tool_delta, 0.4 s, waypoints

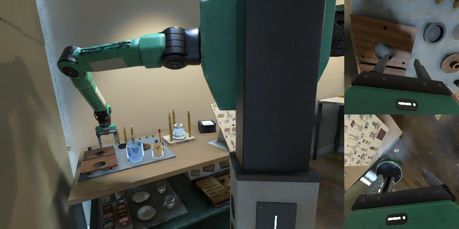R 690 -10 961, 0 100 0, 99 0 -16, 110. L -410 385 1003, 0 100 0, 93 0 37, 73. Base. Camera 461, -2 22 98, 100 7 0

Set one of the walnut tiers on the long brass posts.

R500500500500500500500 L500501548500499500500 B500500500
